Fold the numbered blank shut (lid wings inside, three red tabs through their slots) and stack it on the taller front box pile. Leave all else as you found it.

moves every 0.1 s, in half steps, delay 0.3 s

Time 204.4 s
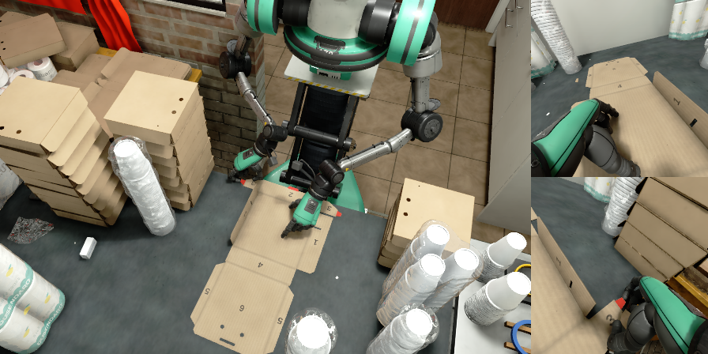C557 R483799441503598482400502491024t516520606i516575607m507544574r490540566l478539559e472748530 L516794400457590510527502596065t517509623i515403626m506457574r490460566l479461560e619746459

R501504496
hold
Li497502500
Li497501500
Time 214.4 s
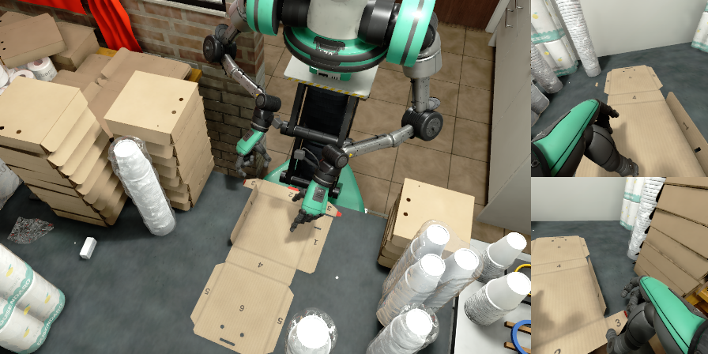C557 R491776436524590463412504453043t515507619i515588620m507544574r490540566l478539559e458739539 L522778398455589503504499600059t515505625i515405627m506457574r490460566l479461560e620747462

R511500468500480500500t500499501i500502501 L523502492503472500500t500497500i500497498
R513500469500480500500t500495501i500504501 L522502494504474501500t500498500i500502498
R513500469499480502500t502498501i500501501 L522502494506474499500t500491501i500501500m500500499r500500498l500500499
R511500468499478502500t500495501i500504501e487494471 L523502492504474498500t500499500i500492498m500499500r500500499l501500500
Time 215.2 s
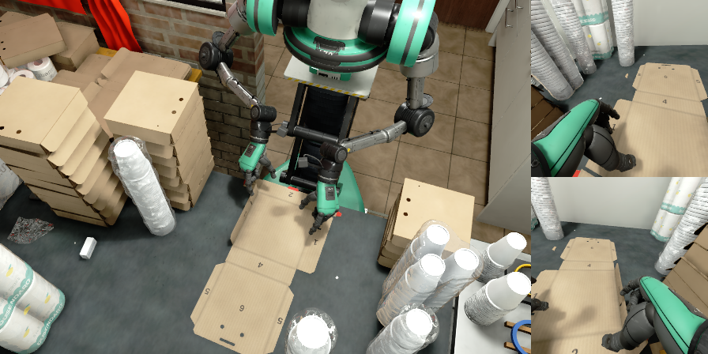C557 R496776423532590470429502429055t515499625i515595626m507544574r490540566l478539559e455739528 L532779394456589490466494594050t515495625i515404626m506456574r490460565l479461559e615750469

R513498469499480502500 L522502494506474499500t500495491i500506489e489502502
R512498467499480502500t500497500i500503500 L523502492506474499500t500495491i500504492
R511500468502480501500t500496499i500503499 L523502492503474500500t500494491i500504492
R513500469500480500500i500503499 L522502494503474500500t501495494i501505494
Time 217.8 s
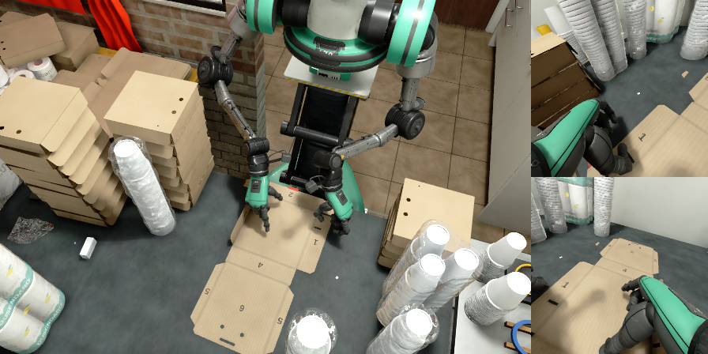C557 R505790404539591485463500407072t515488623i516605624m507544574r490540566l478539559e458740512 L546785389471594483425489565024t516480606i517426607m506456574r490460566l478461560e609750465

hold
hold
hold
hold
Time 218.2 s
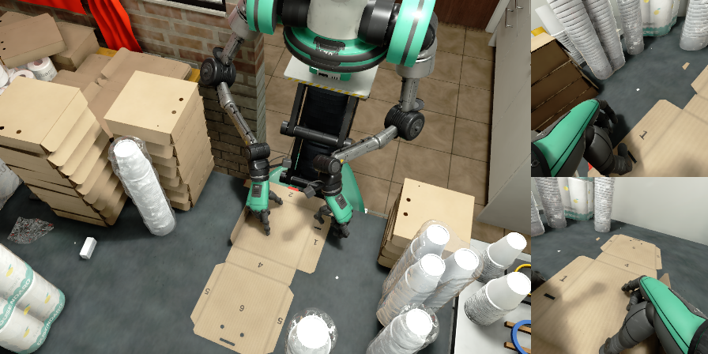C557 R505794404539591484463500407072t515488623i516605624m507544574r490540566l478539559e459741512 L546787389473595486426488566024t516480606i517426607m506456574r490460566l478461560e608750464

R500496503
R502496504
hold
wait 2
R500502500
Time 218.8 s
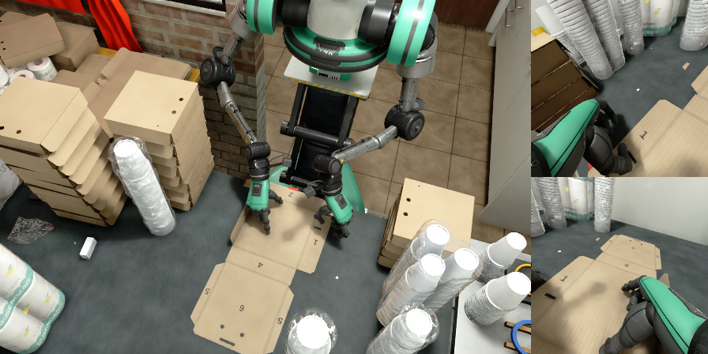C557 R505793405539591484463500407072t515488623i516605624m507544574r490540566l478539559e459741513 L546787389473595486426488566024t516480606i517426607m506456574r490460566l478461560e608750464

R500508500
R500512500
R500514500
R500516500
R500520503
R502524504i499501500
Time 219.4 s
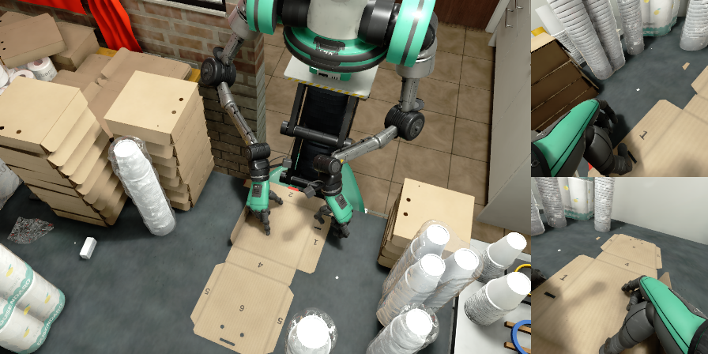C557 R505795404539591484463500407072t515487623i516605624m507544574r490540566l478539559e460741512 L546787389473595486426488566024t516480606i517426607m506456574r490460566l478461560e608750464

R502528504t499503501
R504532505
R504534505502500501500t498504501
Rt498505501i498501499
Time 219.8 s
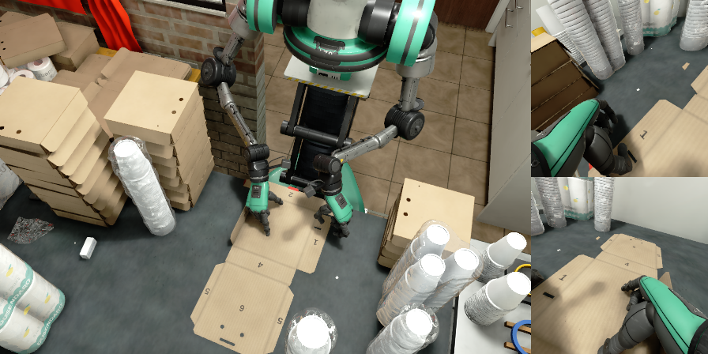C557 R505795404540590484463500407074t516485622i516605624m507544574r490540566l478539559e460741512 L546787390473595486426488566024t516480606i517426607m506456574r490460566l478461560e608750464

Rt497506502
Rt496507502
Rt495508502i498499500
Rt494509502
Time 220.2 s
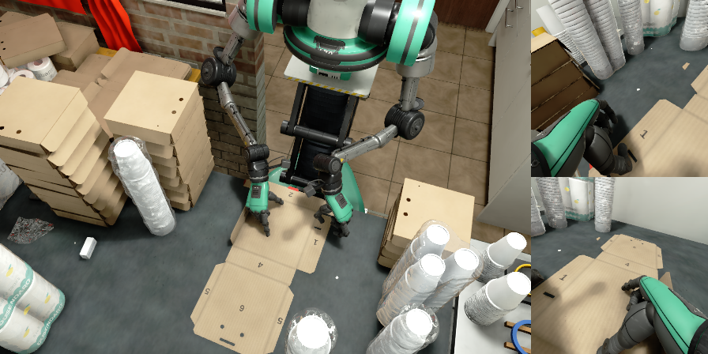C557 R505795404540590484464499407076t518484622i516607623m507544574r490540566l478539559e460741512 L546787390473595486426489566024t516480606i517426607m506456574r490460566l478461560e608750464

R502534504t494510502
Rt493510502i497498500 L500506497503500500500
Rt493511503i498497501 L498524496508502493500
Rt493512502i498495501 L498542496510502490500
Rt493512502i498493502 L498546496508502493500
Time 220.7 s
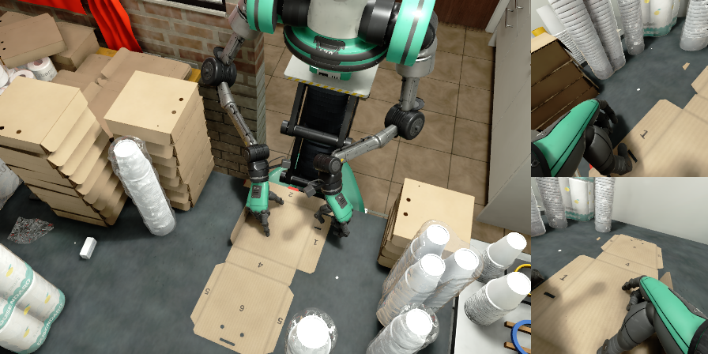C557 R505795404540590484464499407076t517484622i515607623m507544574r490540566l478539559e460741512 L546787390473595486426488566024t516480606i517426607m506456574r490460566l478461560e608750464

Rt492511502i498492502 L498540496
Rt492510502i499490503 L500522497
Ri498487504 L500508497
Rt491510501i499485504
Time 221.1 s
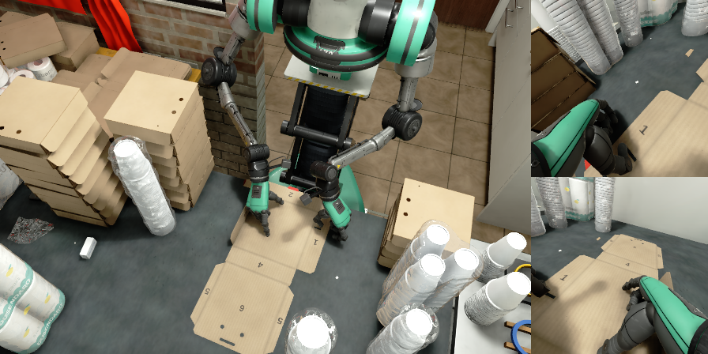C557 R505795404540590484464500407076t517485622i515608622m507544574r490540566l478539559e460741512 L546795390477597491426489566024t516480606i517426607m506456574r490460566l478461560e606750464

Ri499484504
Rt490511502
Rt489511501
Rt488511501 L498502493
Rt489511501
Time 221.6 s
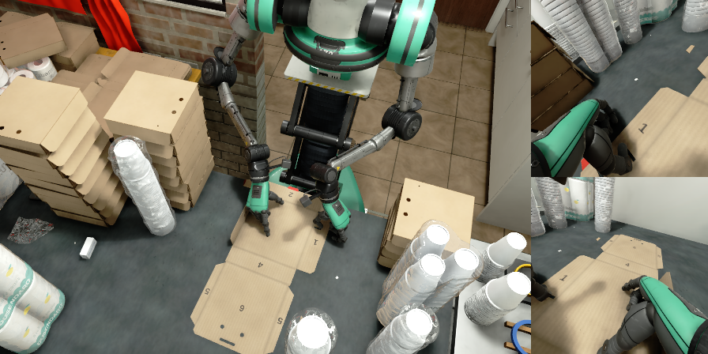C557 R505795404540590483463499407076t517483621i515606623m507544574r490540566l478539559e460741512 L546796390477597491426489566024t516480606i517426607m506456574r490460566l478461560e606750464

Rt487511501 L498502493
Rt489510501
Rt492510501
Rt494510502
Rt493510502
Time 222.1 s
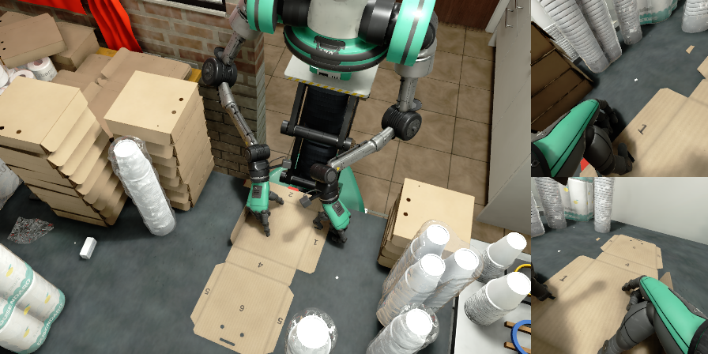C557 R505795404540590483463499407076t516483621i515606623m507544574r490540566l478539559e460741512 L546796389477597491426489566024t516480606i517426607m506456574r490460566l478461560e606750464

R500536507t499509502 L500504497
Rt496510502 L500508497
Rt497509502 L500512497
Rt495510503i499486503 L498512496
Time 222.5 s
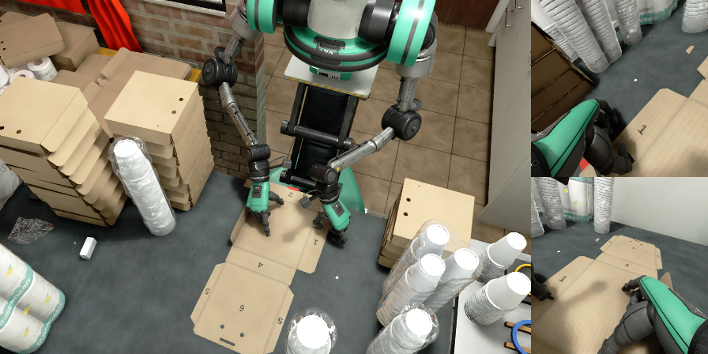C557 R505795404539590482463497407076t517483620i515605624m507544574r490540566l478539559e460741513 L546796389477597491426489566024t516480606i517426607m506456574r490460566l478461560e606750464

R502536507 L498512496
L500510497
R502538507 L500502497
Ri498486503
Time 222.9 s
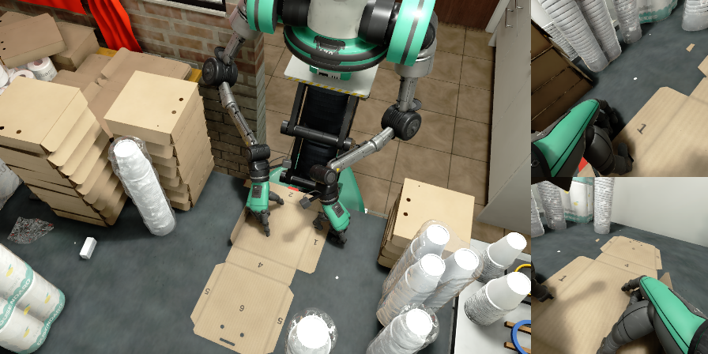C557 R505796404539590481463496407076t518483620i516605624m507544574r490540566l478539559e460741513 L546798389477597491426489566024t516480606i517427607m506456574r490460566l478461560e605750464

hold
hold
Rt494511503
hold
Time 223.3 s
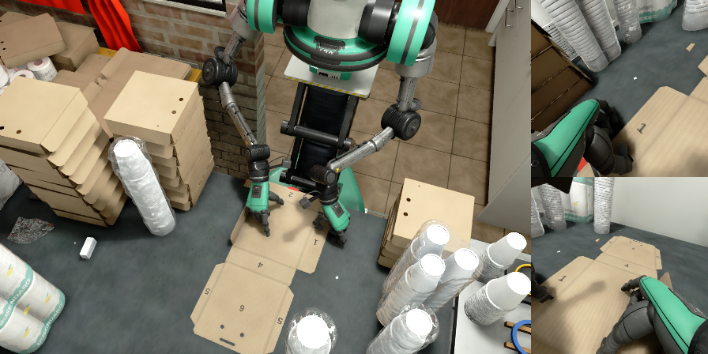C557 R505796404539590481463497407076t518483620i516605624m507544574r490540566l478539559e460741513 L546798389477597491426489566023t516480606i517427607m506456574r490460566l478461560e605750464

hold
Li499499501
L497502498
Rt495512504 L493502500e500498493
L490504500e502496487
L488504499e501496486
R502538507i498487503 L487504501e498496489
Rt495513503 L487504501
L487504501
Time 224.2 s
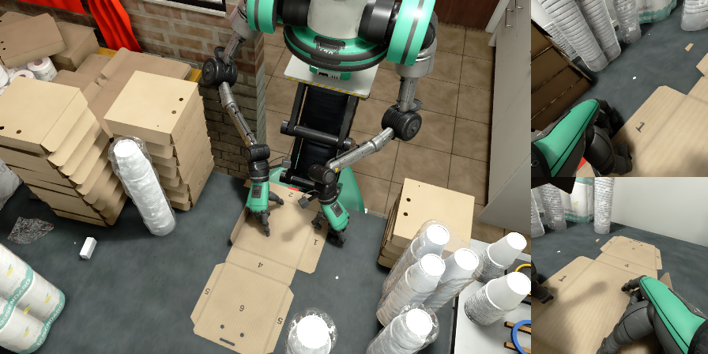C557 R505795404539590482463497407076t518483621i516605624m507544574r490540566l478539559e460741513 L545798390477597491426489566024t516480606i516426608m506456574r490460566l478461560e606749462

Rt495513503 L487504501e496498492
Rt495511503i497486503 L489504502e499496487
Rt496510502 L490506500e501496486
Rt495510501 L490506500i500501500e500496490
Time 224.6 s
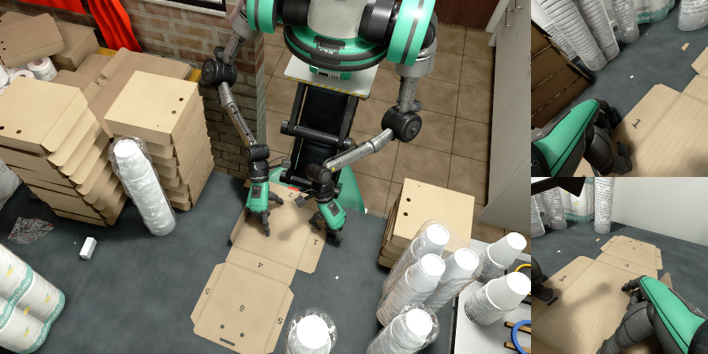C557 R505795404540590483464498407076t518483621i516605624m507544574r490540566l478539559e460741512 L543798391477597491426489566024t516480606i516426608m506456574r490460566l478461560e605749461

R502538507 L493506500502500501500i500502500
L494506498i500503500
Rt495509501 Li500504500
Li500505500
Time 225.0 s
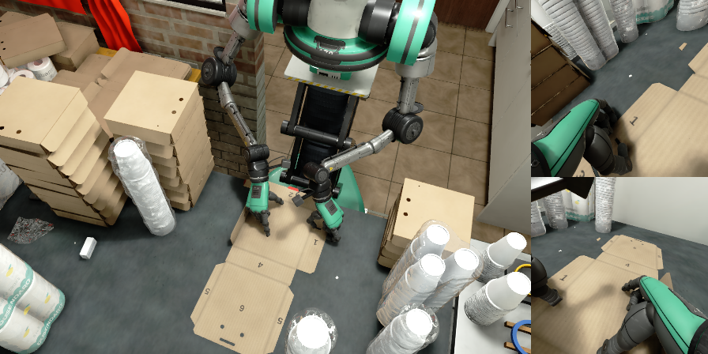C557 R505795404540590484464499407076t517484621i515606624m507544574r490540566l478539559e460741512 L541798391478597491426489566025t516480606i516423608m506456574r490460566l478461560e605748459

Ri498485503
Rt495509502 Li501506500
R501538506t495510502
Li501506499
Li501506499
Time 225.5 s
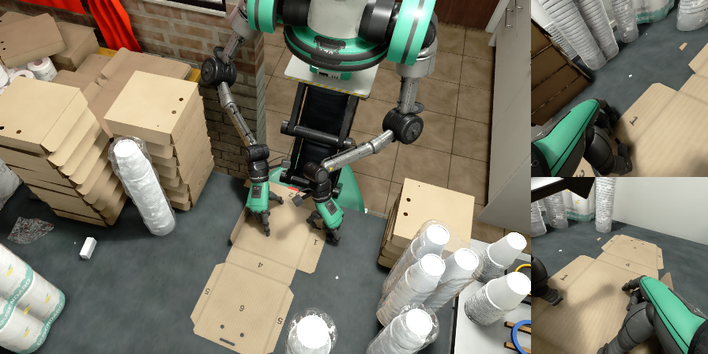C557 R505795404540590484464499407077t517483621i515606623m507544574r490540566l478539559e460741512 L542798391478597491426489566025t516480606i516424608m506456574r490460566l478461560e605748459

Rt495511503 Li501507499
hold
Rt496512503
Ri499486503 Li501507499
Rt496513503
Li501508499
Rt495512503
hold
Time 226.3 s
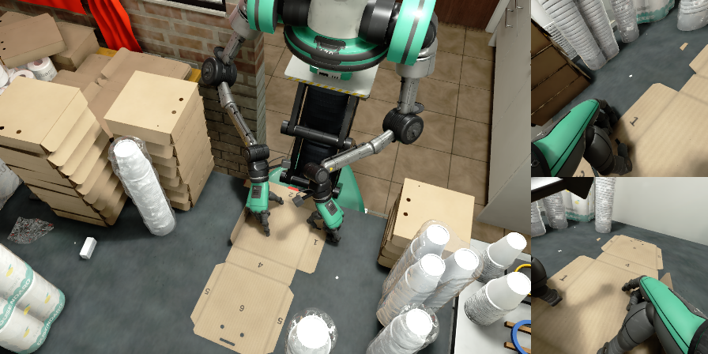C557 R505795404540590483464499407076t517483621i515605623m507544574r490540566l478539559e460741512 L542798391478597491425489566024t516480606i516425608m506456574r490460566l478461560e605748459

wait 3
Rt495512502 Li501508498
Rt495511502
hold
hold
Rt495509501 Li501509498
hold
hold
Rt495510502
hold
hold
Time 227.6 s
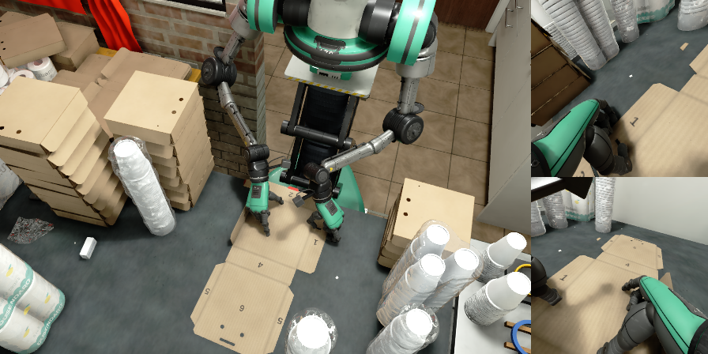C557 R505795404540590483464499407077t517483621i515606623m507544574r490540566l478539559e460741512 L542798391478597491425489566024t516480606i516426608m506456574r490460566l478461560e605748459

Rt495511503
hold
Rt495512503
hold
Rt495512502
Rt495511502
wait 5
Li501509498
Rt495511502
hold
hold
hold
hold
Rt495512503
hold
hold
hold
Ri498486503
Rt495512502
